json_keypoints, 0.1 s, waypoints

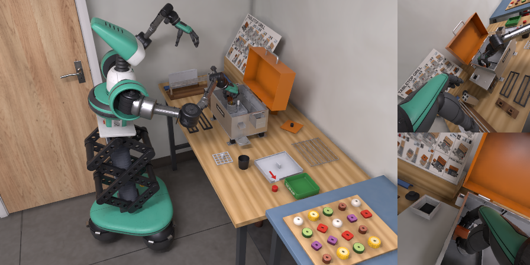R 650 -12 133, 0 28 -96, 100 2 0, 23, tips 15 27 124, 24 64 126, 6 65 125, -10 43 56, -22 42 50. L 463 203 403, -1 0 -100, -91 42 1, 96, tips 15 12 123, 21 -106 124, 4 -106 125, -13 -107 122, -28 -104 102. Base. Camera -51 -1817 1265, 22 78 -58, 96 -29 -4
{"right": {"points": [650.2, -45.5, 248.3, 628.4, -12.3, 133.1, 671.0, -11.6, 133.1], "thumb": [15.4, 27.0, 124.4], "index": [23.6, 64.1, 125.8], "middle": [6.3, 65.0, 125.0], "ring": [-10.5, 42.7, 55.9], "little": [-21.9, 41.9, 50.5]}, "left": {"points": [463.3, 202.4, 523.2, 410.0, 227.4, 403.7, 515.0, 178.3, 402.8], "thumb": [15.1, 12.0, 123.1], "index": [21.1, -105.7, 124.2], "middle": [4.0, -106.2, 125.3], "ring": [-12.5, -106.9, 121.5], "little": [-28.1, -104.4, 102.2]}, "base": [0.0, 0.0, 0.000]}

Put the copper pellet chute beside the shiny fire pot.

{"right": {"points": [650.2, -46.0, 242.1, 635.6, -12.2, 127.1, 663.8, -11.7, 127.1], "thumb": [17.7, 49.4, 116.7], "index": [21.9, 51.8, 122.0], "middle": [5.3, 56.3, 121.4], "ring": [-9.8, 42.1, 55.7], "little": [-21.5, 41.9, 50.4]}, "left": {"points": [462.7, 202.4, 523.6, 409.3, 227.3, 404.0, 514.4, 178.3, 403.1]}}
